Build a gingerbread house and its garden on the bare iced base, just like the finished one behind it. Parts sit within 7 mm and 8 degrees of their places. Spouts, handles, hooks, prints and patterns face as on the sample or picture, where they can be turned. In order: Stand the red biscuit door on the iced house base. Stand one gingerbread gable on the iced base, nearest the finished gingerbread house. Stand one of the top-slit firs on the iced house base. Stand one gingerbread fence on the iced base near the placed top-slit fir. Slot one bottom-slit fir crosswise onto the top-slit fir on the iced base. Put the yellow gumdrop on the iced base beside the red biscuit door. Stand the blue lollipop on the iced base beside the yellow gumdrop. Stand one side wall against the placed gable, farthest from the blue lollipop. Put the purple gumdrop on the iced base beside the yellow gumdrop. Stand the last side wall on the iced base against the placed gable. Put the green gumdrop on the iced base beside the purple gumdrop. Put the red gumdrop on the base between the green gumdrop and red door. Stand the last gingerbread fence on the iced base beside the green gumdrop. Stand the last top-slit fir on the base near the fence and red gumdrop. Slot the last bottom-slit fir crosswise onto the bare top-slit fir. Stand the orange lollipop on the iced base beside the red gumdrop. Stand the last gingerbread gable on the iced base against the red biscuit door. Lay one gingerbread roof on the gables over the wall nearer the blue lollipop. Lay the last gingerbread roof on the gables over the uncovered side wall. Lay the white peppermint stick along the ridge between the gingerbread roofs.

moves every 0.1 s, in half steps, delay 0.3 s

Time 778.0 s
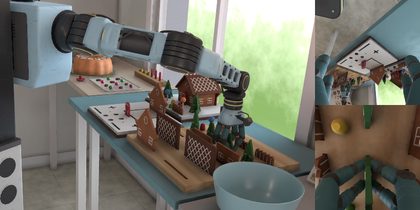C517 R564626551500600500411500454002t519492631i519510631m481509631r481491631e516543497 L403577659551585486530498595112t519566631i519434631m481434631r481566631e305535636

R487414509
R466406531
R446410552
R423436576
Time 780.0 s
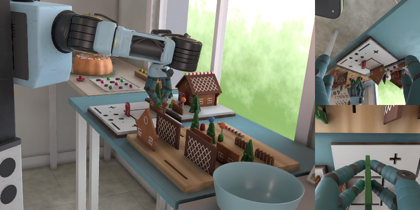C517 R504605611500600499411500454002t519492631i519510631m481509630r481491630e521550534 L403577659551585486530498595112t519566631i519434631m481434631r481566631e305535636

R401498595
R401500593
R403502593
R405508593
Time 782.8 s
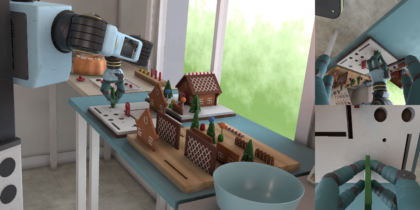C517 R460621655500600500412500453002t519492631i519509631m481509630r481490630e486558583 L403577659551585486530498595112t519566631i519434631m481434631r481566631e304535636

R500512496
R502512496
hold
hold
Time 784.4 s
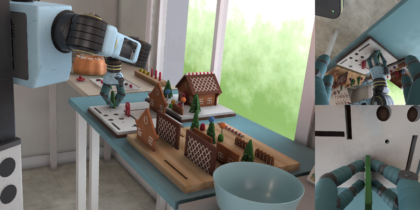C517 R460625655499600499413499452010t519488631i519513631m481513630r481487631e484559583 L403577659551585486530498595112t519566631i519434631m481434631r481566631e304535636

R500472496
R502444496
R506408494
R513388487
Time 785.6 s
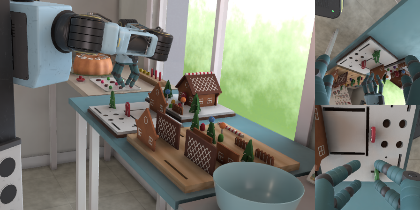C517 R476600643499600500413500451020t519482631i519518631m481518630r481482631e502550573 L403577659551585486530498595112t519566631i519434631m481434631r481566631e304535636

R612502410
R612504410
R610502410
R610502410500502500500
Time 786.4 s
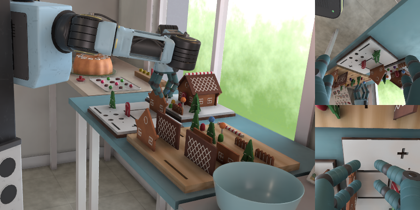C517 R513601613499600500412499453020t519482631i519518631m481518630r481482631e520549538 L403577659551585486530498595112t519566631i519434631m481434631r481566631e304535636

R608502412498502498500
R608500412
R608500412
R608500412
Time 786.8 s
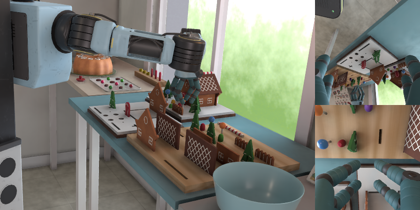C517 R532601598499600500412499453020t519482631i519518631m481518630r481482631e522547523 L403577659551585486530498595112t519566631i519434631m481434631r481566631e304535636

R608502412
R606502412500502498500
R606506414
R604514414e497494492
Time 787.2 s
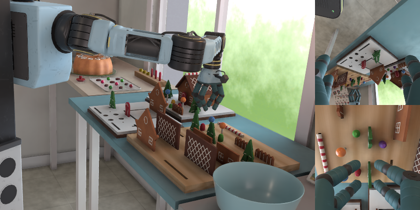C517 R551602583499600500411499454020t519482631i519518631m481518630r481482631e521545513 L403577659551585486530498595112t519566631i519434631m481434631r481566631e304535636

R595540423
R580566436
R551580456
R526576478
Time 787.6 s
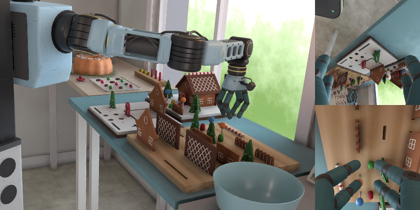C517 R570603568499600500411499454020t519482631i519518631m481518630r481482631e520545510 L403577659551585486530498595112t519566631i519434631m481434631r481566631e305535636

R507552491
hold
hold
hold
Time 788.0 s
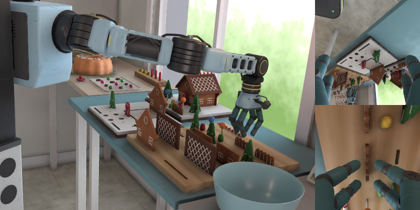C517 R579616561499600500411499454020t519482631i519518631m481518630r481482631e521547513 L403577659551585486530498595112t519566631i519434631m481434631r481566631e305535636

hold
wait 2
R496498502
R494498502
hold
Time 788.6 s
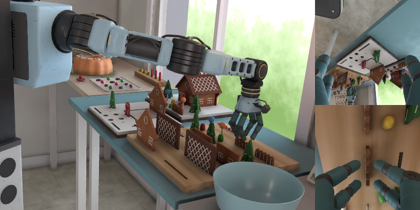C517 R579618561500600500411500455020t519482631i519518631m481518630r481482631e520548513 L403577659551585486530498595112t519566631i519434631m481434631r481566631e305535636

hold
hold
R498516498
R498534498
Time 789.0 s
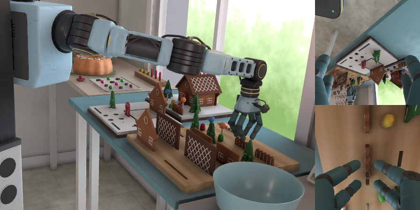C517 R579618561500600500411500455020t519482631i519518631m481518630r481482631e520548513 L403577659551585486530498595112t519566631i519434631m481434631r481566631e305535636

R498542498
R498536500
R498522498
hold
hold
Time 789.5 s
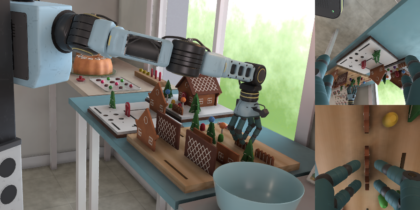C517 R579622561500600500411499455020t519482631i519518631m481518630r481482631e520550515 L403577659551585486530498595112t519566631i519434631m481434631r481566631e305535636

hold
Rt500505500i500495500m500497500r500504500
hold
Ri500495500
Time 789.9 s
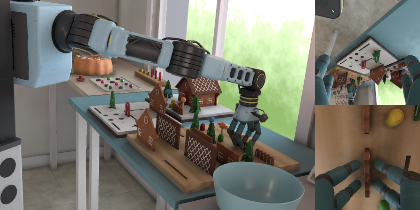C517 R579625561500600500411500455020t519482631i519518631m481518630r481482631e520551515 L403577659551585486530498595112t519566631i519434631m481434631r481566631e305535636

Rt500505500i500495500m500497501r500504500
Rt500505500i500495500m500497500r500504500
Ri500495500m500496500r500504500
Rt500505500i500495500m500495500r500504500
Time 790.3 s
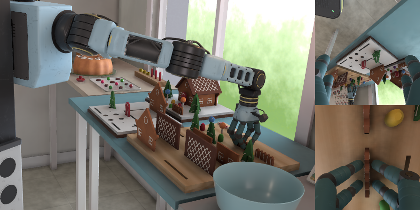C517 R579625561500600500411500455010t519487631i519513631m481515630r481485631e520551515 L403577659551585486530498595112t519566631i519434631m481434631r481566631e305535636

Rt500499500i500500499r500504501
Ri500500499m500496500r500504500
Rt500503498i500495498m500498499r500502499
Rt500507498i500490497m500494497r500506497
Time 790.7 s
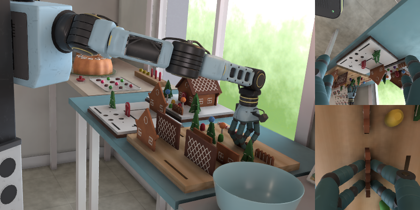C517 R579625561500600500411500455004t519490632i519510632m481511631r481489631e520551515 L403577659551585486530498595112t519566631i519434631m481434631r481566631e305535636

Rt500510496i500485494m500489494r500511494
R498496498t500510496i500485494m500488494r500513494
R498482498
R498464498m500489495
R498436500502500498500r500511495
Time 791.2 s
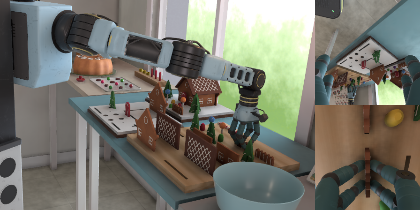C517 R579625561500600500411500455002t519491631i519509631m481509630r481491631e520551515 L403577659551585486530498595112t519566631i519434631m481434631r481566631e305535636

R492412503
R473396514
R452394528
R423416546
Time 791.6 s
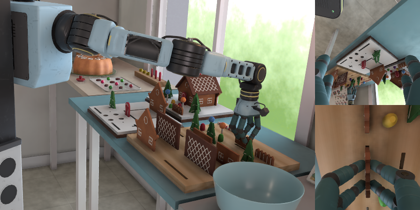C517 R579619561500600500411500455002t519491631i519509631m481509630r481491630e520549513 L403577659551585486530498595112t519566631i519434631m481434631r481566631e305535636

R402446559
R387474566
R381492571
R379500571
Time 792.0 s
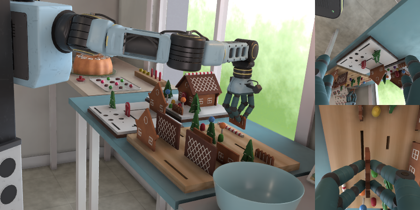C517 R570602566501600500411501455002t519491631i519509631m481509630r481491630e520544508 L403577659551585486530498595112t519566631i519434631m481434631r481566631e305535636

R377504573
R377504571i500485493e508504533
R377504573
R377504571
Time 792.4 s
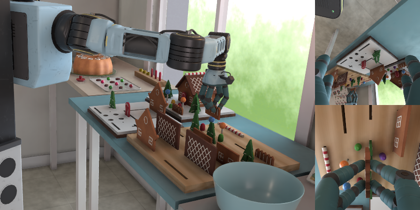C517 R551601578502600500411502455002t519491631i519509631m481509630r481491630e520544507 L403577659551585486530498595112t519566631i519434631m481434631r481566631e305535636

R377502573
R379504571
R379502571
R379504571
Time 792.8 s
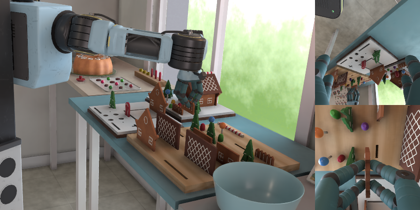C517 R530601591501600500411501455002t519491631i519509631m481509630r481491630e521545513 L403577659551585486530498595112t519566631i519434631m481434631r481566631e305535636

R379502571
R381502571
R381502571m500490496
R381502569e474510604
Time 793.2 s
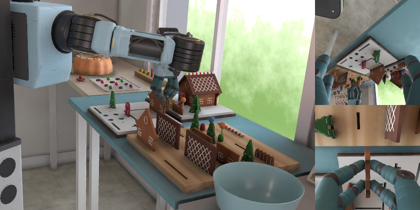C517 R509602603501600500411501455002t519491631i519509631m481509630r481491630e522548526 L403577659551585486530498595112t519566631i519434631m481434631r481566631e305535636

R381502569
R381502569
R381502569
R381502569
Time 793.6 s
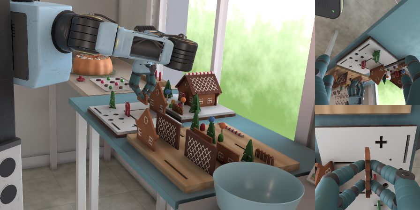C517 R489603616501600500411501455002t519491631i519509631m481509630r481491630e519551543 L403577659551585486530498595112t519566631i519434631m481434631r481566631e305535636

R383504569t500510496i500484492r500510496
R385512569
R389524566
R404552555
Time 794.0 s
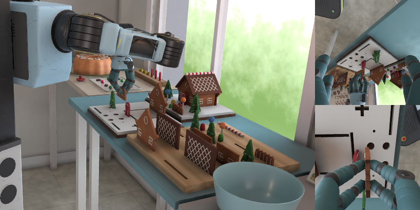C517 R468603628501600499411501455002t519491631i519509631m481510630r481491630e510553561 L403577659551585486530498595112t519566631i519434631m481434631r481566631e305535636

R425576544
R456582525
R481570511
R496544500
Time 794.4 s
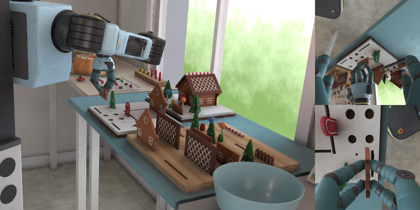C517 R450609639501600499411501455002t519491631i519509631m481509630r481491631e496555577 L403577659551585486530498595112t519566631i519434631m481434631r481566631e304535636

R502522498
R502506496
hold
hold
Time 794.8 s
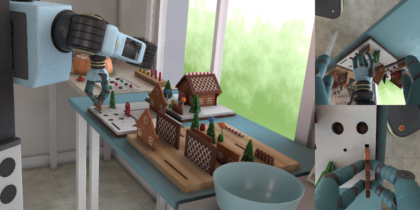C517 R446620642501600500411501455002t519491631i519509631m481509630r481491631e490560580 L403577659551585486530498595112t519566631i519434631m481434631r481566631e305535636

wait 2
R504498496
hold
R504500496
R502500496
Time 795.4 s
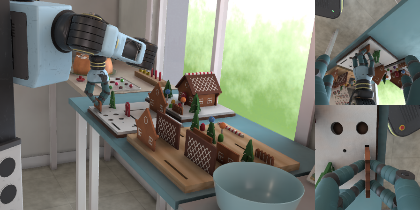C517 R446620642501600500411501455002t519491631i519509631m481509630r481491631e490560580 L403577659551585486530498595112t519566631i519434631m481434631r481566631e304535636

hold
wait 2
R502500498498500502500
R502502498496500504500
R502506498
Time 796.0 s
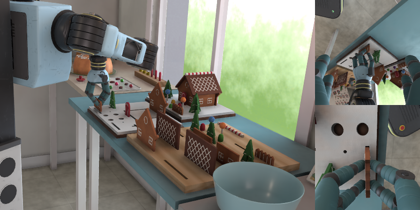C517 R446620642501600500411501455002t519491631i519509631m481509630r481491631e490560579 L403577659551585486530498595112t519566631i519434631m481434631r481566631e305535636

R500510498
R500512498i500483491m500491496r500509496
R500512496
R500512496
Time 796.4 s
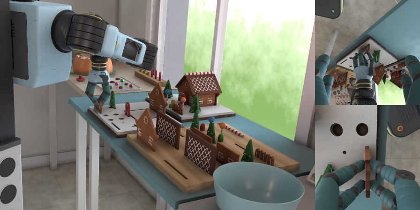C517 R446621642499600498411498455002t519491631i519509631m481509630r481491631e490560579 L403577659551585486530498595112t519566631i519434631m481434631r481566631e305535636

R500512496
hold
hold
hold
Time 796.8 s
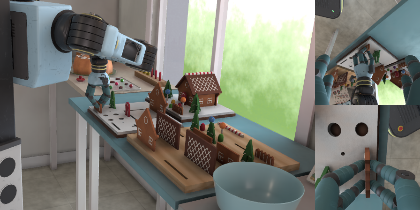C517 R446623642499600498411498455001t519491631i519509631m481509630r481491631e490561579 L403577659551585486530498595112t519566631i519434631m481434631r481566631e305535636

hold
Rt500506497i500491496m500495498r500505498
Rt500501500i500499500m500499500r500501500
R502500498t500498500i500502500m500502500r500498500
Rt500496500i500504500m500504500r500496500
Rt500491500i500508500m500508500r500492500
